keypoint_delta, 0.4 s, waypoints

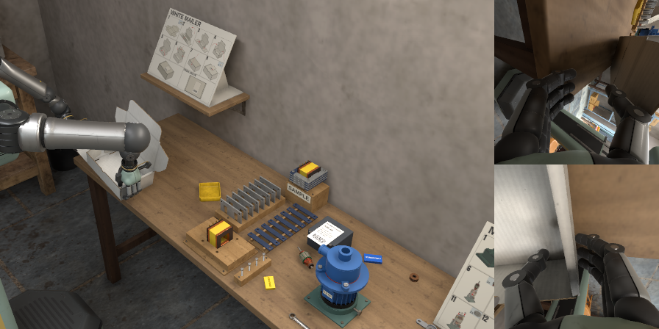R -452 1328 1666, -17 97 17, 68 24 -69, 45, tips 0 -54 145, 23 7 147, 0 8 145, -23 8 147. L -694 1328 1972, 57 57 -59, 41 -82 -40, 49, tips 0 56 145, 23 -10 147, 0 -10 147, -23 -10 147. Base. Camera 2160, 1 58 81, 100 -2 0

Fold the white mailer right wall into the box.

R489497515518515479526497469t500499500i500499500m500500500r500500500 L500500500502496498498504502t500501500i500500500m500500500r500500500 B500500500
